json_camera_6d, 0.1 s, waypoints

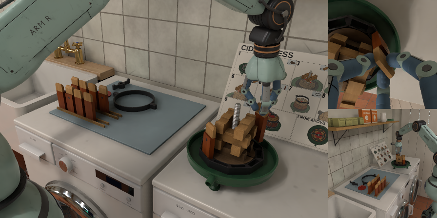R 262 -4 749, 10 86 50, 77 25 -59, 14, tips 0 -15 146, 12 7 147, -12 9 147. Base. Camera 523, 1 -89 -46
{"arm": {"position": [0.262, -0.004, 0.749], "rotation": [0.631, -0.439, 0.640, 0.770, 0.252, -0.586], "gripper": 0.014, "thumb": [0.000, -0.015, 0.146], "index": [0.012, 0.007, 0.147], "middle": [-0.012, 0.009, 0.147]}, "base": [0.000, 0.000, 0.000]}

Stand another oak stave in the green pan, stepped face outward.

{"arm": {"position": [0.263, -0.004, 0.750], "rotation": [0.631, -0.438, 0.641, 0.770, 0.248, -0.588], "gripper": 0.000, "thumb": [0.000, -0.013, 0.145], "index": [0.004, 0.003, 0.144], "middle": [-0.007, 0.010, 0.145]}, "base": [0.000, 0.000, 0.000]}
